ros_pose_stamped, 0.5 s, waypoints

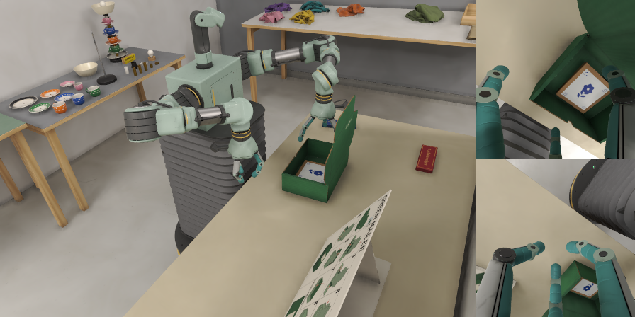R 361 -270 149, 0 1 -100, -6 100 1, 40, tips 0 -28 146, 24 14 146, -24 14 146. L 478 104 122, 0 0 -100, 96 -28 0, 142, tips 0 85 145, 74 -43 144, -74 -43 144. Base. Camera 904 -1035 878, -49 66 -58, 84 54 -8
right_pose: {position: {x: 0.3615, y: -0.2699, z: 0.1487}, orientation: {x: -0.032, y: 0.999, z: 0.005, w: 0.000}}
right_gripper: {position: 0.0399}
right_thumb: {thumb_x: 0.0000, thumb_y: -0.0282, thumb_z: 0.1463}
right_index: {index_x: 0.0244, index_y: 0.0139, index_z: 0.1462}
right_middle: {middle_x: -0.0238, middle_y: 0.0139, middle_z: 0.1461}
left_pose: {position: {x: 0.4776, y: 0.1039, z: 0.1219}, orientation: {x: 0.801, y: 0.599, z: 0.000, w: 0.002}}
left_gripper: {position: 0.1421}
left_thumb: {thumb_x: 0.0000, thumb_y: 0.0853, thumb_z: 0.1448}
left_index: {index_x: 0.0741, index_y: -0.0427, index_z: 0.1444}
left_middle: {middle_x: -0.0740, middle_y: -0.0430, middle_z: 0.1443}
base: {forward: 0.0000, left: 0.0000, turn_left: 0.000}

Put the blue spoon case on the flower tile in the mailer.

right_pose: {position: {x: 0.3613, y: -0.2697, z: 0.1488}, orientation: {x: -0.032, y: 0.999, z: 0.005, w: 0.000}}
right_gripper: {position: 0.0410}
right_thumb: {thumb_x: 0.0000, thumb_y: -0.0285, thumb_z: 0.1461}
right_index: {index_x: 0.0251, index_y: 0.0139, index_z: 0.1455}
right_middle: {middle_x: -0.0241, middle_y: 0.0140, middle_z: 0.1456}
left_pose: {position: {x: 0.4543, y: 0.3093, z: 0.1175}, orientation: {x: 0.952, y: 0.306, z: -0.002, w: -0.001}}
left_thumb: {thumb_x: 0.0000, thumb_y: 0.0854, thumb_z: 0.1448}
left_index: {index_x: 0.0748, index_y: -0.0427, index_z: 0.1445}
left_middle: {middle_x: -0.0741, middle_y: -0.0431, middle_z: 0.1443}
